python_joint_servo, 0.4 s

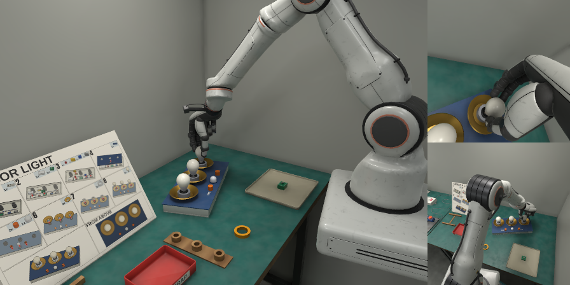R joints 18 32 106 -66 18 75, 674 -236 108, 0 0 -100, 75 -66 0, 39, tips 21 34 177, 35 93 179, 10 95 178, -13 59 81, -31 59 73. Torso joints 576. Base. Camera 151 775 594, 39 -84 -37, -91 -41 -1
arm.servo_j([0.316, 0.555, 1.846, -1.155, 0.320, 1.313])
arm.gripper.move(0.039)
arm.move_thumb(0.021, 0.034, 0.177)
arm.move_index(0.035, 0.093, 0.179)
arm.move_middle(0.010, 0.095, 0.178)
arm.move_ring(-0.013, 0.059, 0.081)
arm.move_little(-0.031, 0.059, 0.073)
torso.move(0.576)
base.move(0.000, 0.000, 0.000)

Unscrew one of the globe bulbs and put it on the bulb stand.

arm.servo_j([0.206, 0.652, 1.681, -1.160, 0.839, 1.580])
arm.gripper.move(0.056)
arm.move_thumb(0.021, 0.028, 0.177)
arm.move_index(0.034, 0.105, 0.178)
arm.move_middle(0.008, 0.106, 0.177)
arm.move_ring(-0.014, 0.057, 0.087)
arm.move_little(-0.030, 0.057, 0.077)
